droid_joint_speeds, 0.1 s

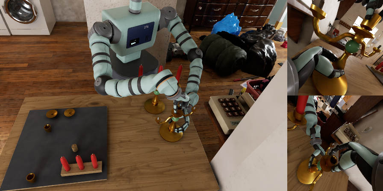R joints 65 39 -25 80 108 -103 9, 583 -142 189, -1 0 -100, 47 88 0, 12, tips -3 21 105, 27 55 105, 5 38 58. L joints 69 18 -79 56 31 12 113, 585 -138 51, -14 -95 -26, -99 15 0, 32, tips 13 -15 104, 18 -59 105, 4 -60 105. Torso joints 257. Base. Camera 884 -623 790, -53 47 -71, 61 79 7

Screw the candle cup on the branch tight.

[0.00, 0.00, 0.00, 0.00, 0.00, 0.00, 0.00, 1.00, 0.035, 0.030, -0.006, -0.033, -0.038, -0.012, 0.000, 0.000, 0.000, 0.00, 0.00, 0.00, 0.00, 0.00, 0.00, 0.00, 0.79, 0.000, 0.000, 0.000, 0.000, 0.000, 0.000, 0.000, 0.000, 0.000, 0.000, 0.000, 0.000, 0.00]
